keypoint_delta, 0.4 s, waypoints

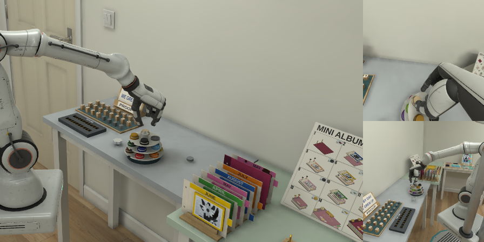R -79 663 1469, -5 98 19, 96 0 27, 18, tips 21 38 177, 22 91 179, 9 63 89, -14 60 80, -31 59 73. Base. Camera 1595, 3 40 91, 100 -8 0

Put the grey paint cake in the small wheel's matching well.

R507496499494499495505500500t500496500i500507500m499498513r500497511l501497507
